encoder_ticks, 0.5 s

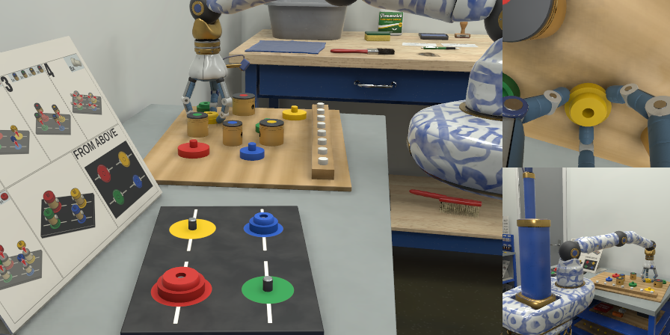R joints 21 75 8 33 -8 73 -106, 676 -209 25, -1 0 -100, 0 100 0, 46, tips 0 -29 146, 28 16 146, -27 16 146. Torso joints 579. Base. Camera 312 1153 399, 18 -92 -34, -98 -19 0
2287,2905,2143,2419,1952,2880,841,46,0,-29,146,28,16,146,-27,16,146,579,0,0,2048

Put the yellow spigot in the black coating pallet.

2267,2784,2146,2559,1955,2862,881,31,0,-17,142,12,7,140,-12,7,140,579,0,0,2048
